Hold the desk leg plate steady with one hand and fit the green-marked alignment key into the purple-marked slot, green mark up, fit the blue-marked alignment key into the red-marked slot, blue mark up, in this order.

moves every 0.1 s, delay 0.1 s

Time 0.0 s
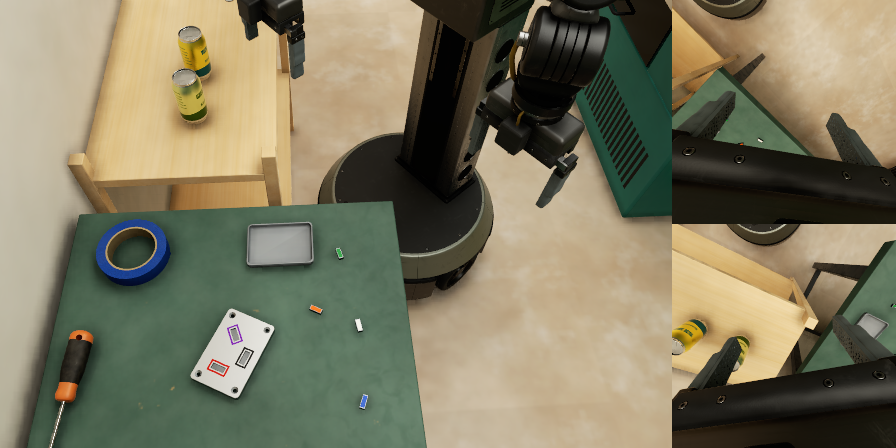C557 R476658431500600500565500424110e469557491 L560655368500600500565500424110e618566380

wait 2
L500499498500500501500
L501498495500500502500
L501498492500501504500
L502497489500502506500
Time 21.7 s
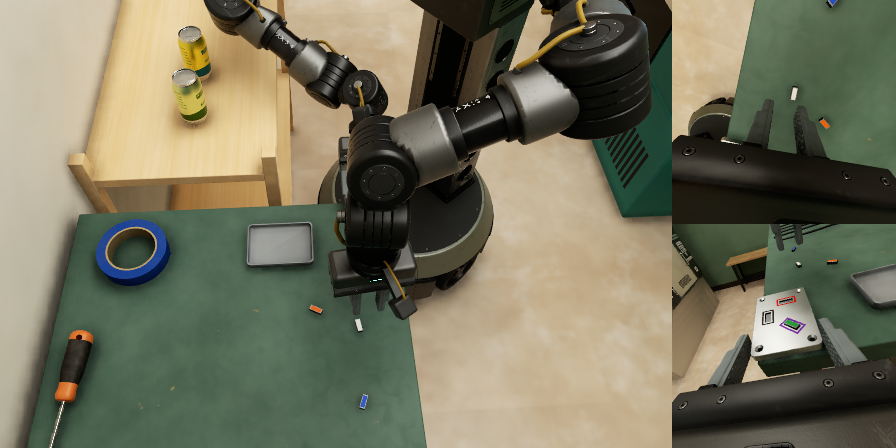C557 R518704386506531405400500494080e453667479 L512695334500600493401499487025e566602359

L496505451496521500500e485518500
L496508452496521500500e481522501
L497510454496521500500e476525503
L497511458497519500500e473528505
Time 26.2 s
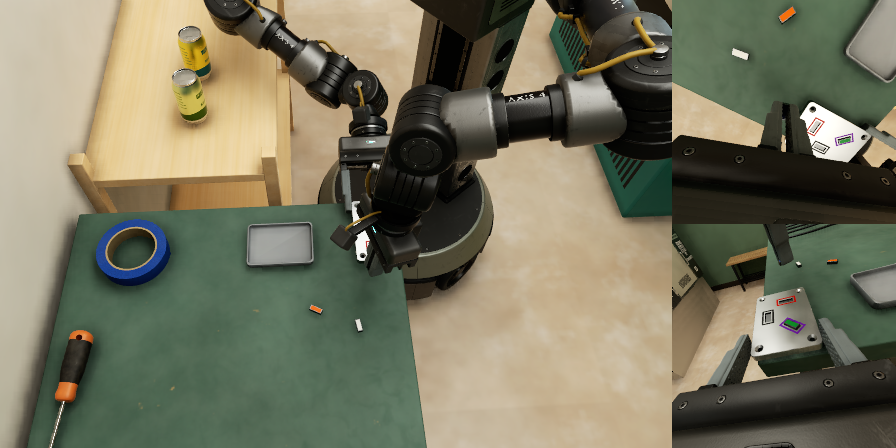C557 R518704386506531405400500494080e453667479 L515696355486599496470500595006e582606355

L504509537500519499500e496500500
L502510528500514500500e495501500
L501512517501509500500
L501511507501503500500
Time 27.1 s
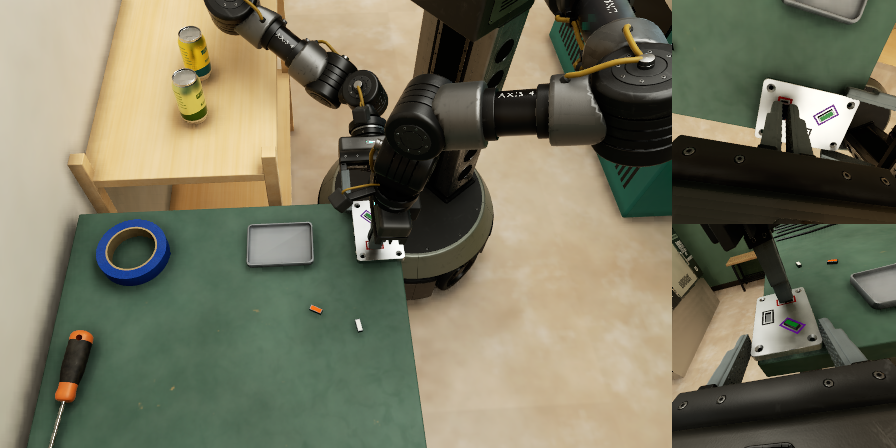C557 R518704386506531405400500494080e453667479 L517702369486599500493499600006e580609355

L499502499
L499503499
L500503500
L501503500
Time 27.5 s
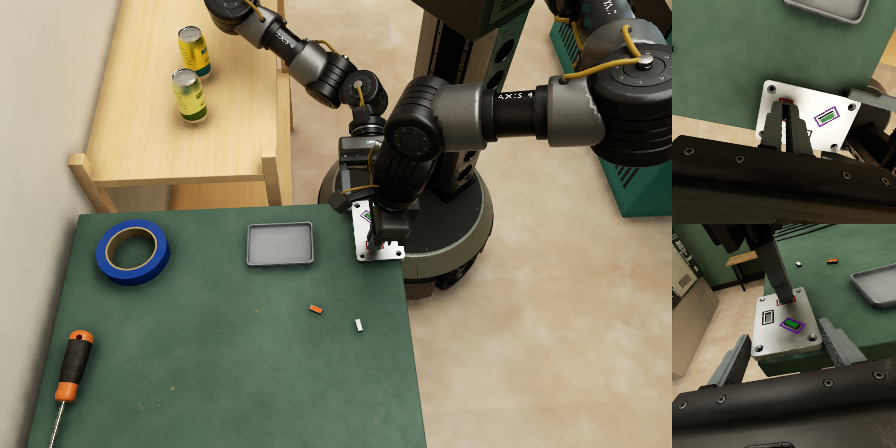C557 R518704386506531405400500494080e453667479 L516703369486599500493499600006e580609355

L501503500
L500503500
hold
hold
L500501500500500500514
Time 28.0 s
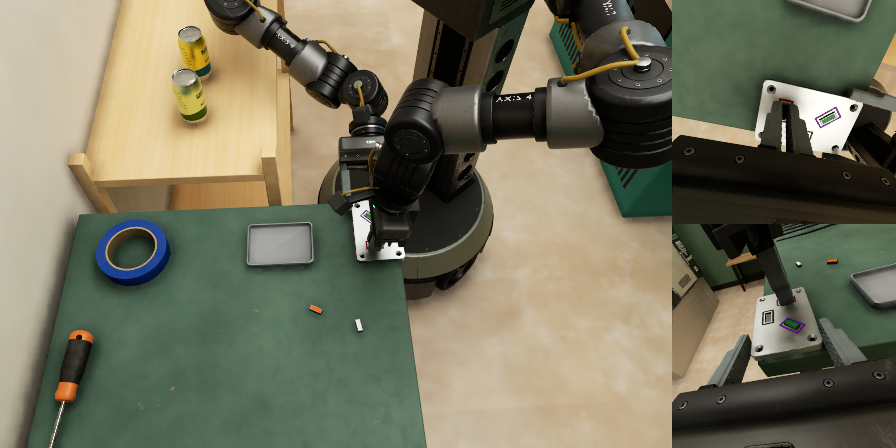C557 R518704386506531405400500494080e453667479 L517704369486599499493500600006e580610355

L500500500
hold
hold
hold
hold
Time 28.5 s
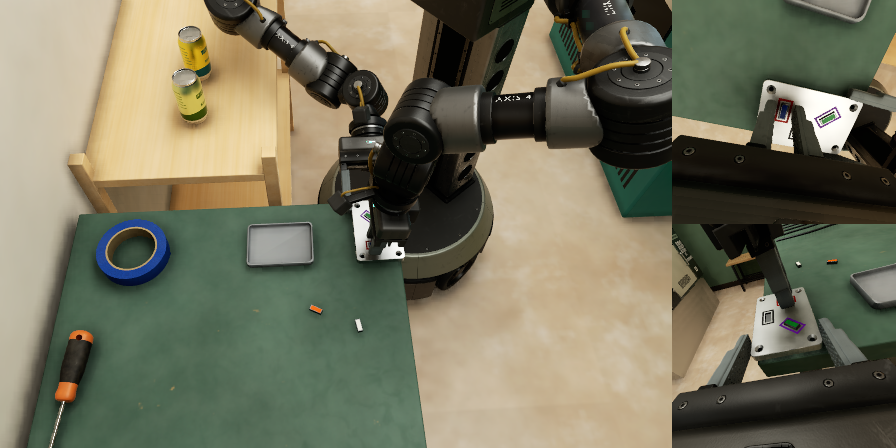C557 R518704386506531405400500494080e453667479 L517704369486599500493500600020e580610355

hold
L500494500500499500500
L500489500499496501500
L500490499498491502500
L500495499498486502500
L500499498498482502500
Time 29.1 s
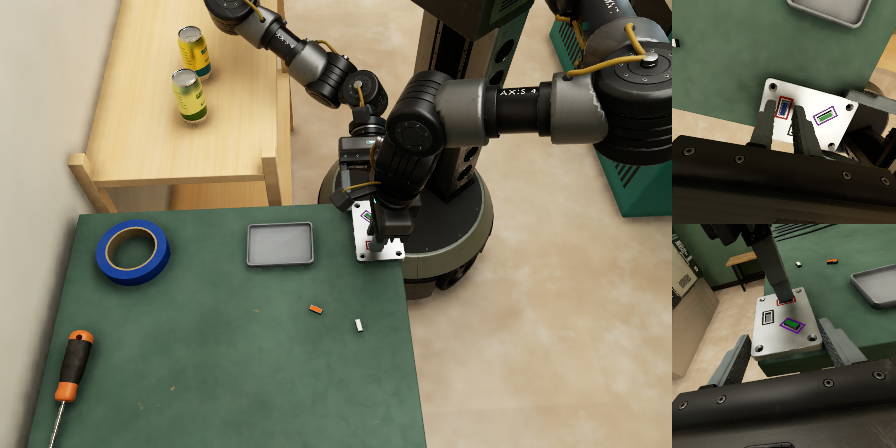C557 R518704386506531405400500494080e453667479 L517701369485599498488501599020e581608355

L500499497497481502540
L501500498497480502540
L500499499497480503540
L501500499497480503540e492496502
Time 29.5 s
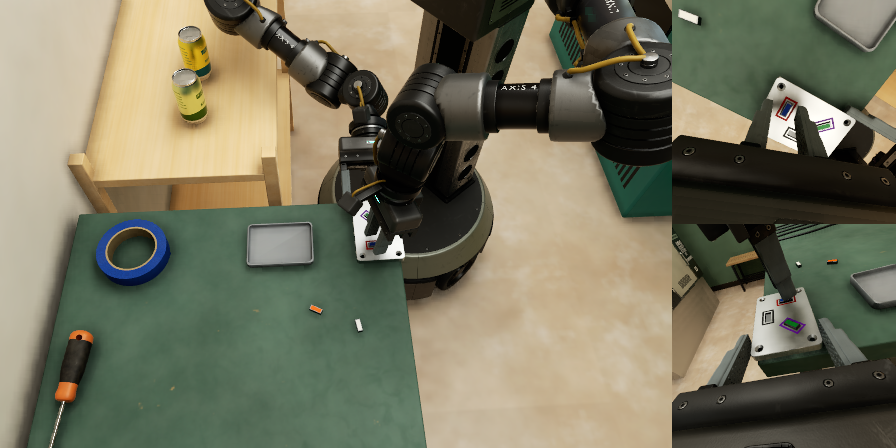C557 R518704386506531405400500494080e453667479 L517700368484598490463503593035e580608355

L501500499497480502540
L501499500497480502536
L500499501497481502500
L501499502497481502500
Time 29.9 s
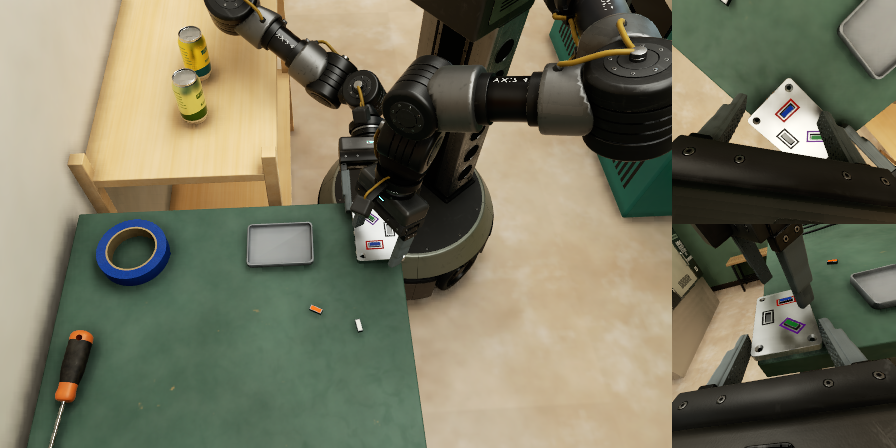C557 R518704386506531405400500494080e453667479 L517700368484597482439505579092e577607356

L501500502497480502500
L501499503496480503500
L501499504497480503500
L501499505497480502500
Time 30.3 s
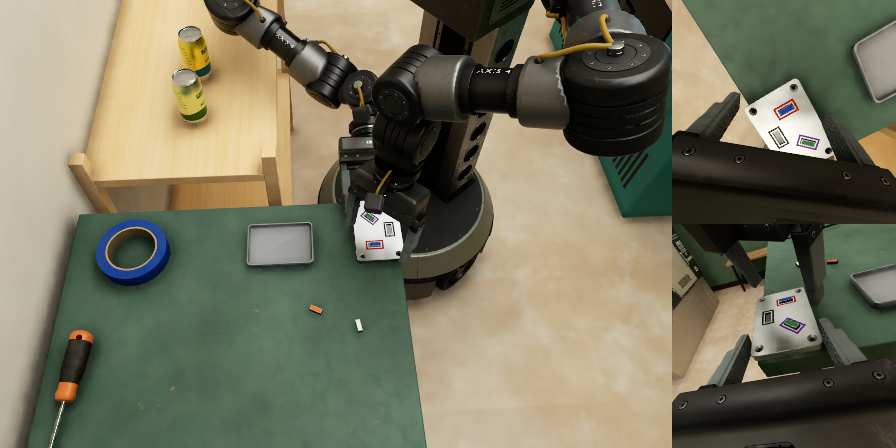C557 R518704386506531405400500494080e453667479 L517700368487596474420505560099e571606357

L501500506497480502500e474489508
L501500507497480502500e471484511
L501499507497480502500e473485511
L501499508497480502500e473491511
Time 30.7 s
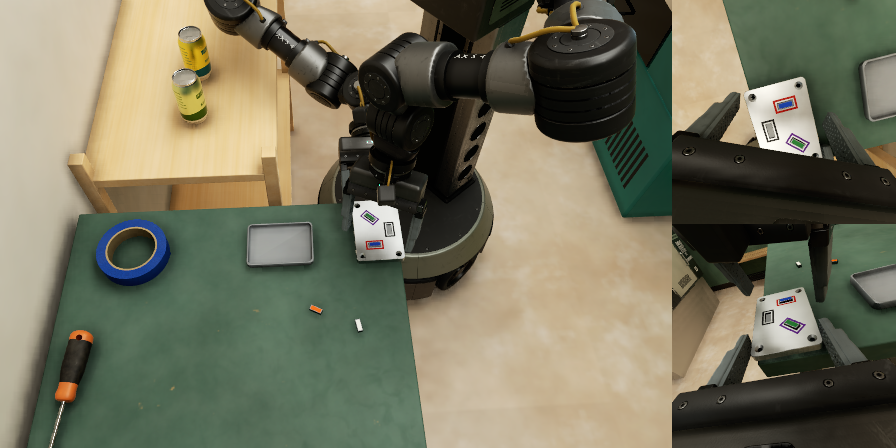C557 R518704386506531405400500494080e453667479 L518700370491594467407504536099e562603360

L501499508497480502500e472490513
L501500508497481502500e471487515
L501500508497482502500e474490514
L501504506497485502500e479499510
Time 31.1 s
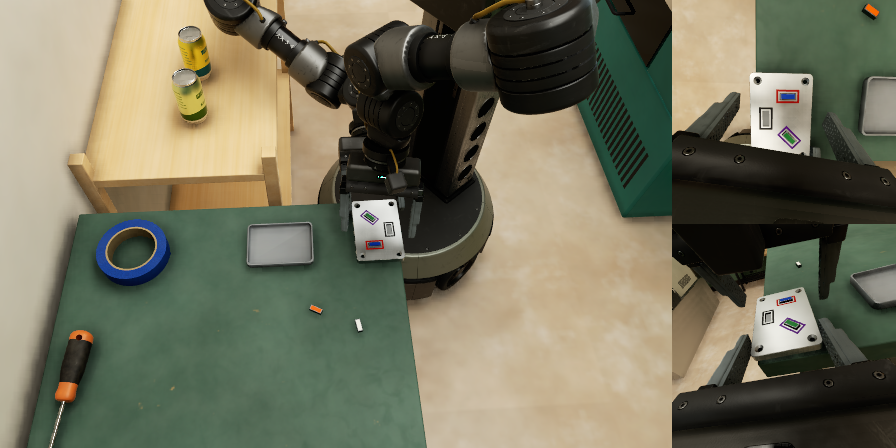C557 R518704386506531405400500494080e453667479 L518700373498593462401502510099e551599365

L501510503498489501500e485507505
L501514501499494501500
L501513500
L500508501
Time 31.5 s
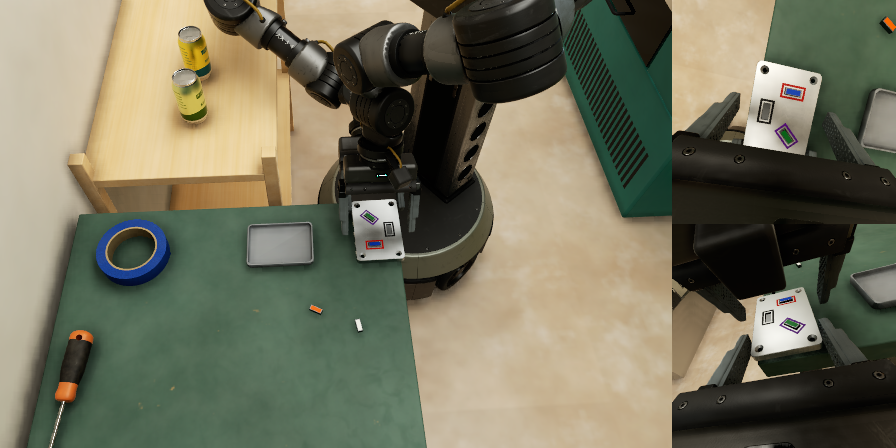C557 R518704386506531405400500494080e453667479 L519703375502591459400500494099e545600368

L500503500
hold
R500500500500500500520 L500500500500500499466
hold
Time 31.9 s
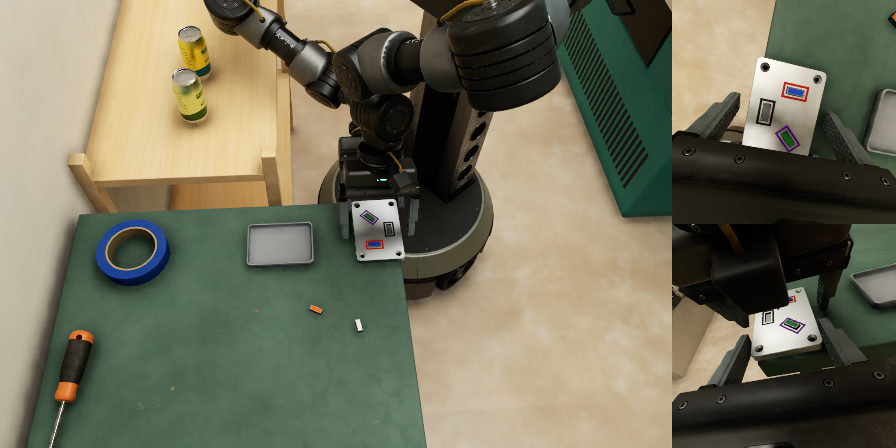C557 R518704386506531405400500494080e453667479 L519705375502591459400499494099e544602367

hold
hold
hold
hold
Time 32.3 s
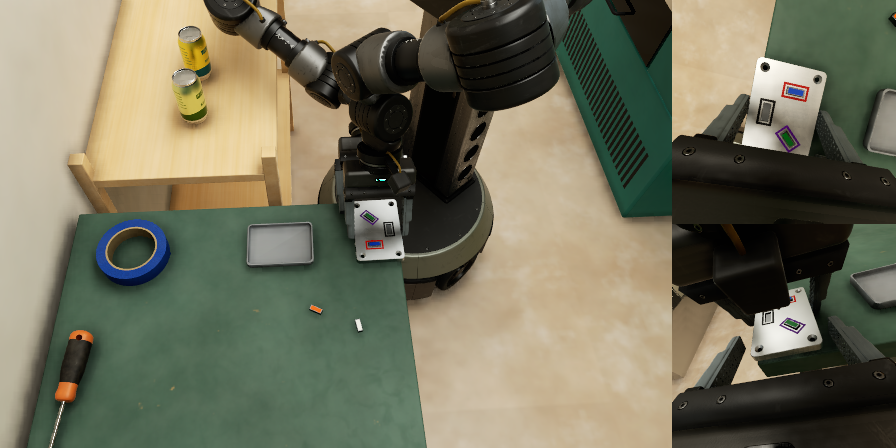C557 R518704386506531405400500494100e453667479 L519705375503591459400500494079e544602368

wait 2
R500496510
R499491521 L500499500
R497486536 L499492499
R496483546 L496484497500501500500
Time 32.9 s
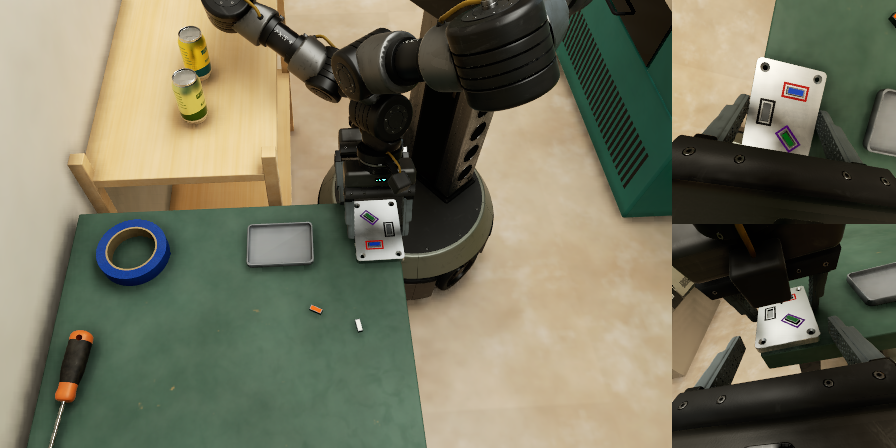C557 R518702391506531405400500494100e452666480 L519705375503591459400500494079e544602368

R496483553e490507513 L486479487500503501500
R496484551e498523517 L476479478500506501500
R495489540e504534521 L468482468500508500500
R496492527e507535521 L462485464500510500500
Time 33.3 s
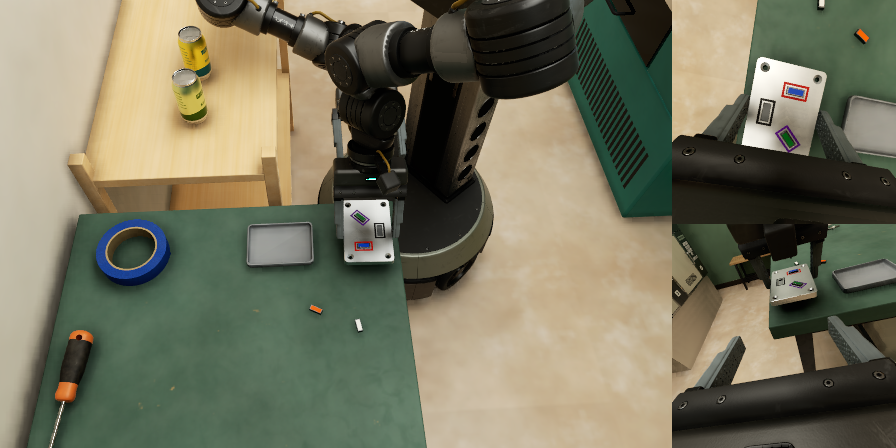C557 R517695411506531405400500493100e447668485 L512698369500592460400500499079e548597367

R497496514 L460491461500510501500
L459495461500510501500
L459498460499510501500
L458499460499510501500e489517500
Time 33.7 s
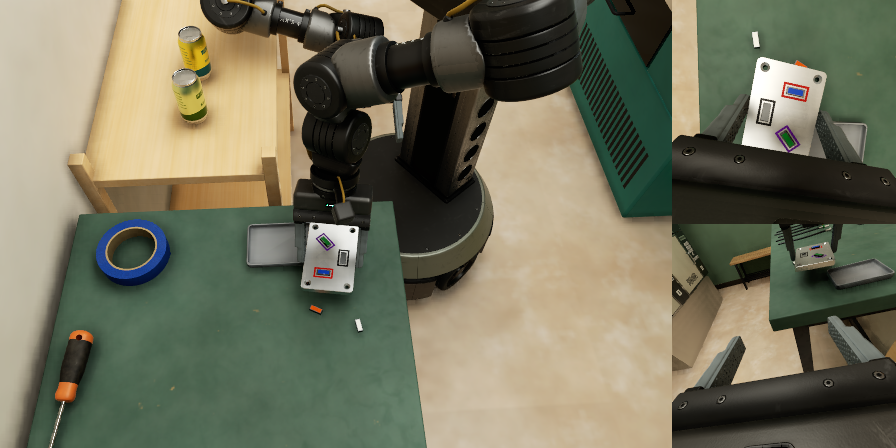C557 R516694416506531405400500494100e449677490 L496695354495592461401500512079e549598366

L458499460499510501500e487522500
L459500461499510500500e484524502
L459502462499510500500e478522507
L460506462500510501500e472519512
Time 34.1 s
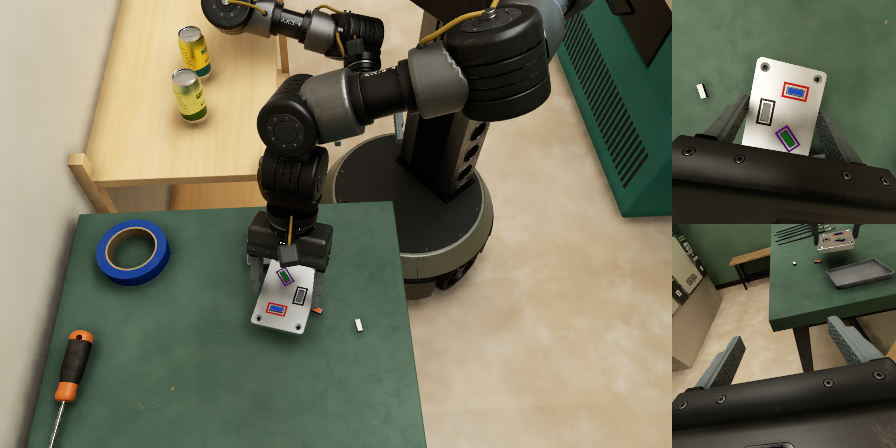C557 R516694416506531405400500494100e449677490 L480695339490592461403500526079e543605367

L461511464499510501500
L464515466499510501500
L472518475499507501500
L482517484499505501500
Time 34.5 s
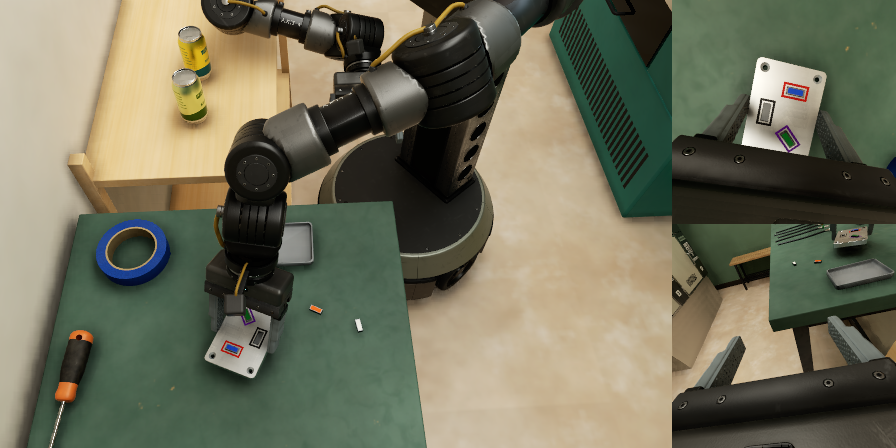C557 R516694416506531405400500494100e449677490 L466700325485592463408500538079e531614373

L492514494e488523508
Re500501501 L497510499e494515504
hold
hold
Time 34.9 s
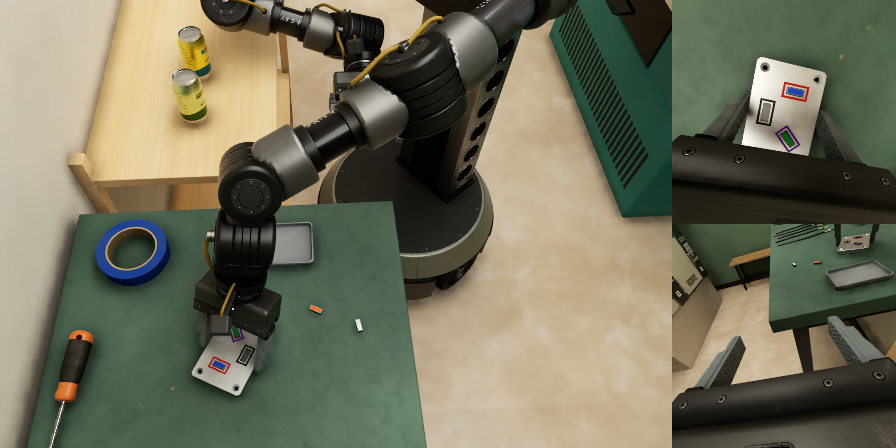C557 R516694416506531405400500494100e449676491 L462705322483591463409499541080e525623377

L500501500
L501501499500500500500
L501501500
L500501500500500500516
hold
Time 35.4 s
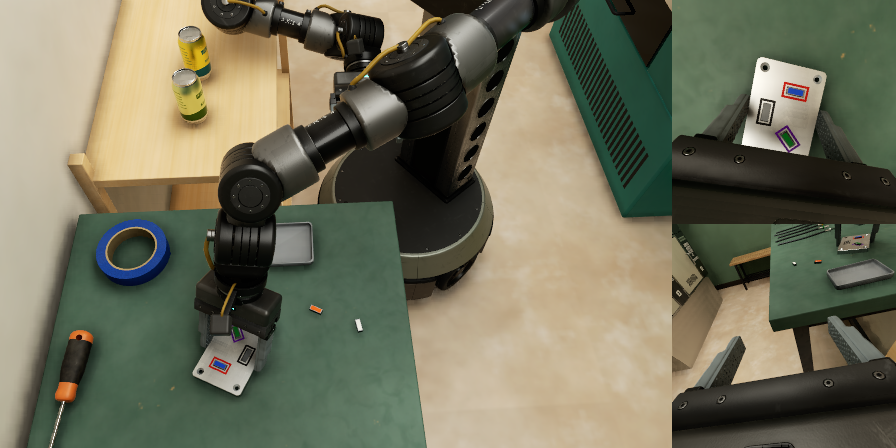C557 R516694416506531405400500494100e449678491 L462705322483591463409500541079e525623377

L500500500
hold
hold
hold
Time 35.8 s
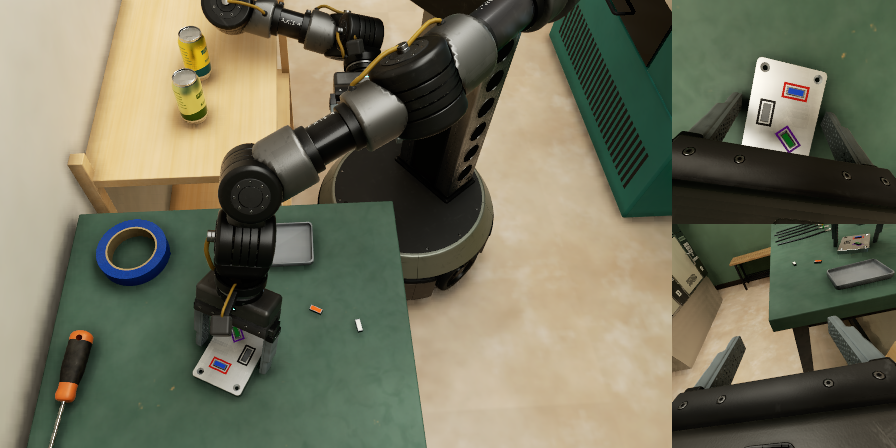C557 R516694416506531405400500494100e449678490 L462705322483591463409500541095e525624377

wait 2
L500490500
L500479501500500500514
L503464503
L506455507
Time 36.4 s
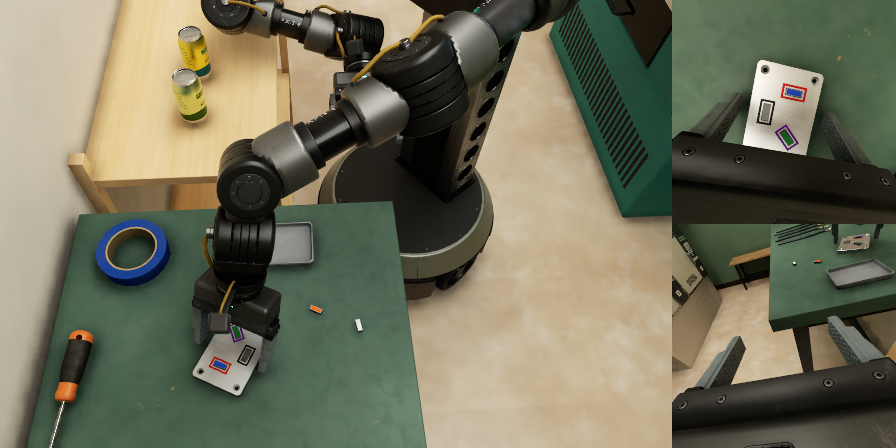C557 R516694416506531405400500494100e449678490 L462702322483591463409500541095e526621377

L510451510
L512454512
L511464511
L508475508
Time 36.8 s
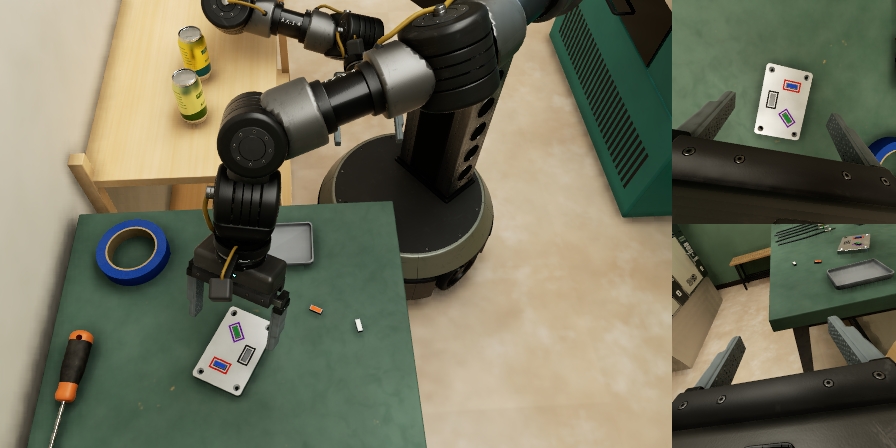C557 R516694416506531405400500494100e449678491 L466684325483591463409500541109e533607373

L504488504
hold
hold
hold
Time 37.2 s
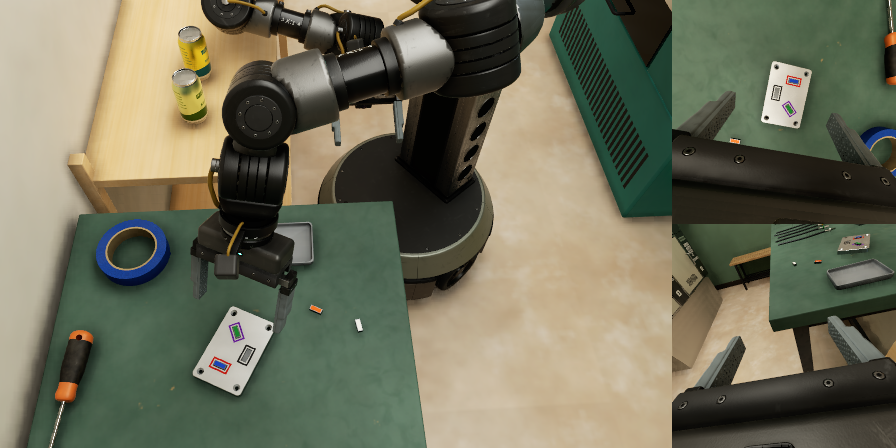C557 R516694416506531405400500494100e449678491 L468677327483591463409500541109e536602372

hold
hold
hold
hold
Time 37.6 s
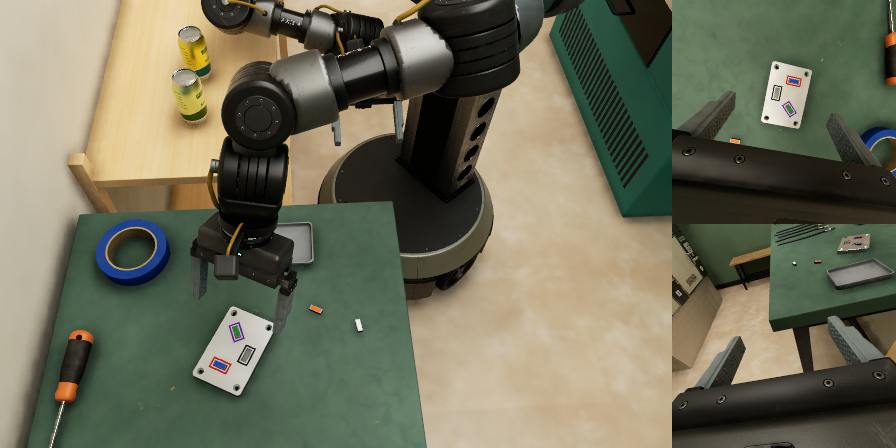C557 R516694416506531405400500494100e449678490 L468677327483591463409500541109e536602372

hold
hold
hold
hold
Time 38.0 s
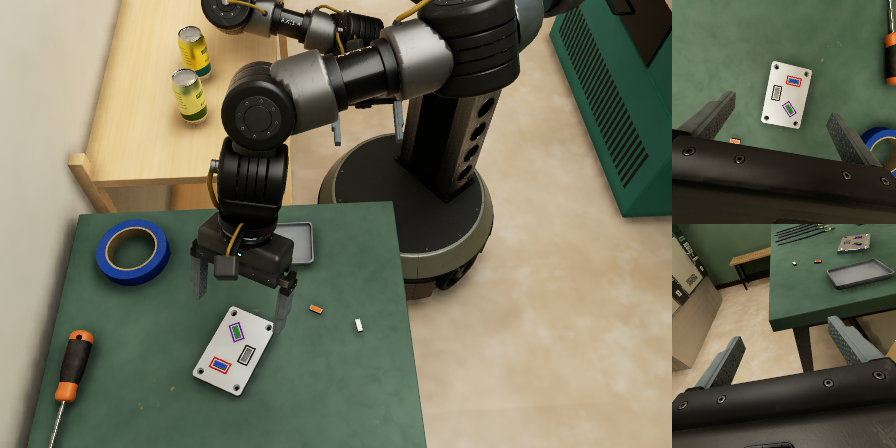C557 R516694416506531405400500494100e449678490 L468678327483591463409500541109e536602372

done
